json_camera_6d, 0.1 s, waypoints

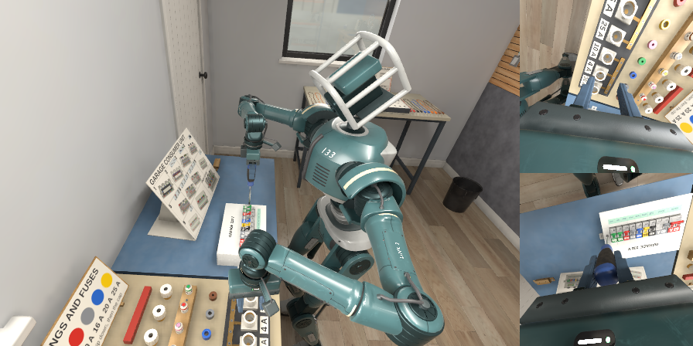R -30 0 1055, -6 81 58, 2 58 -81, 29. L -21 322 672, -8 81 58, -98 3 -17, 42. Base. Camera 847, 6 -81 -58
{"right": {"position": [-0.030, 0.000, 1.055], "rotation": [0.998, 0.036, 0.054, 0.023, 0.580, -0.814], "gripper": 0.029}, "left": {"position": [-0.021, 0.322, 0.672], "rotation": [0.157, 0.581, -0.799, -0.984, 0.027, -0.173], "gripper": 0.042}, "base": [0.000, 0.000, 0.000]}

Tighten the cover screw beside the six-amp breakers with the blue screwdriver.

{"right": {"position": [-0.033, 0.000, 1.057], "rotation": [0.748, -0.347, 0.565, 0.661, 0.467, -0.587], "gripper": 0.000}, "left": {"position": [-0.021, 0.321, 0.672], "rotation": [0.157, 0.581, -0.799, -0.985, 0.027, -0.173], "gripper": 0.042}, "base": [0.000, 0.000, -0.001]}
